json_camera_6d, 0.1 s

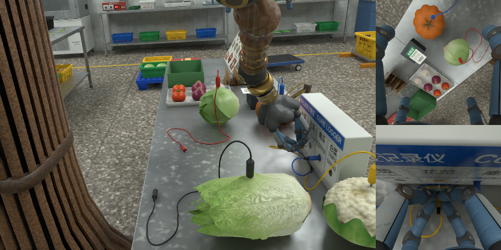R 346 55 1053, 57 74 35, -56 67 -50, 15, tips 0 -16 176, 13 0 175, 2 19 177, -17 -2 177. L 259 -432 1216, 5 91 41, -5 41 -91, 195, tips 0 110 179, 110 0 179, 0 -110 179, -110 0 179. Camera 571, -5 -91 -41
{"right": {"position": [0.346, 0.055, 1.053], "rotation": [0.598, -0.090, -0.796, -0.559, 0.666, -0.495], "gripper": 0.015, "thumb": [0.000, -0.016, 0.176], "index": [0.013, 0.000, 0.175], "middle": [0.002, 0.019, 0.177], "ring": [-0.017, -0.002, 0.177]}, "left": {"position": [0.259, -0.432, 1.216], "rotation": [0.997, -0.026, -0.067, -0.051, 0.408, -0.912], "gripper": 0.195, "thumb": [0.000, 0.110, 0.179], "index": [0.110, 0.000, 0.179], "middle": [0.000, -0.110, 0.179], "ring": [-0.110, 0.000, 0.179]}}

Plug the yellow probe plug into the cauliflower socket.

{"right": {"position": [0.350, 0.054, 1.054], "rotation": [0.598, -0.090, -0.796, -0.559, 0.666, -0.495], "gripper": 0.013, "thumb": [0.000, -0.016, 0.177], "index": [0.013, 0.000, 0.175], "middle": [0.000, 0.017, 0.175], "ring": [-0.015, 0.000, 0.176]}, "left": {"position": [0.259, -0.432, 1.216], "rotation": [0.997, -0.025, -0.067, -0.051, 0.408, -0.912], "gripper": 0.195, "thumb": [0.000, 0.110, 0.179], "index": [0.110, 0.000, 0.179], "middle": [0.000, -0.110, 0.179], "ring": [-0.110, 0.000, 0.179]}}
